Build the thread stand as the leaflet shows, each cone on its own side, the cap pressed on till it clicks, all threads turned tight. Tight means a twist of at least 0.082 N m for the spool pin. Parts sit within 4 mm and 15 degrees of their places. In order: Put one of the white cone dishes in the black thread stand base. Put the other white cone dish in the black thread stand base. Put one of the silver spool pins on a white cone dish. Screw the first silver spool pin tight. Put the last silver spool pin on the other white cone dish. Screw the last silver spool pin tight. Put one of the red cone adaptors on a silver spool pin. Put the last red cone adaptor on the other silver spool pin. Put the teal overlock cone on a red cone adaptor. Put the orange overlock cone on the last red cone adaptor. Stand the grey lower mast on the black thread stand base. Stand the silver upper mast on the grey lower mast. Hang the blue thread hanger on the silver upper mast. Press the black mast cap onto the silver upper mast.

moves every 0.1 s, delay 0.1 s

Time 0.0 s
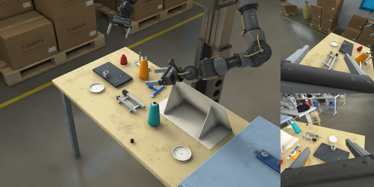C540 R466742677473542414404490525110e500683791 L515733557414536536540505591110e635691546

hold
L496500497500497498500
L490501492500492495500
L482501485500485492500
L476502480500479489500
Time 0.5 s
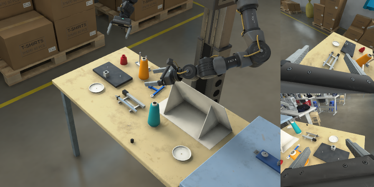C540 R466742677473542414404490525110e500683791 L512733555413541528532502595110e633692546

L473502477500475488500
L474503476500473488500
L477502480500476490500
L481501484500481492500
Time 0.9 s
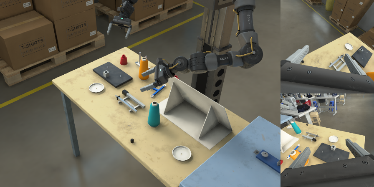C540 R466742677473542414404490525110e500683790 L502734546416554499499500600110e624696548

L488500489500488495500
L495500495500494498500
hold
hold
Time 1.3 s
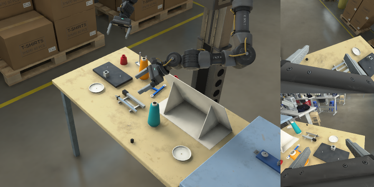C540 R466742677473542414404490525110e500683790 L498734543419557490488500599110e619697549

hold
B500500499
B500500494
B500500484
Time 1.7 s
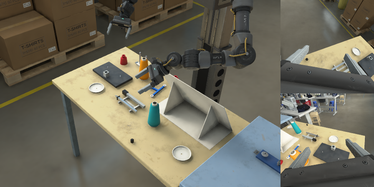C540 R466742677472542414404490526110e501683791 L498734544419557491489500599110e619697549

L500500500 B500500472
R500500502 L499500501 B500500461
B500500451
B500500442
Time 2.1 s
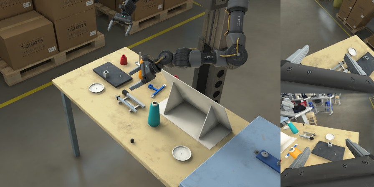C540 R466742691464542417407490535110e512683801 L484734555418557499499500600110e605697548

R500500501 L499500501 B500500435
B500500428
L500499501 B500500422
L500499502 B500500418
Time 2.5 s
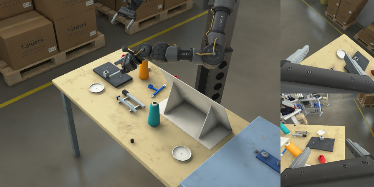C540 R470742719448542426416490553110e538683816 L460734581419557516519500598110e577697550

B500500417
R501500501 B500500416
B500500416
B500500419
